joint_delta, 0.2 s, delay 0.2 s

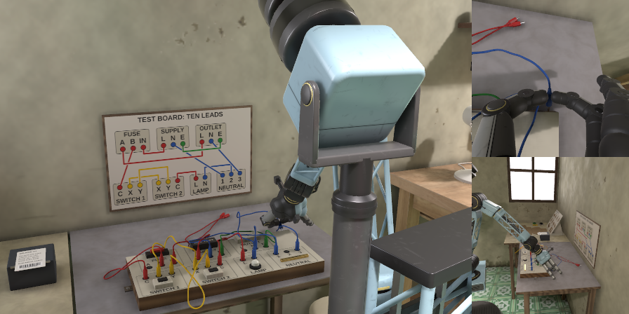R joints 15 9 -8 123 32 8 46, 685 -249 876, 62 -21 -76, -20 -97 11, 4, tips 0 -16 158, 30 95 176, 0 11 161, -30 106 172. Torso joints 239. Camera -469 645 1519, 82 -51 -27, -53 -85 0

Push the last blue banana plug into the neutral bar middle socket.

R410503406480407549599496t500504497i500502499m500495497r500504497
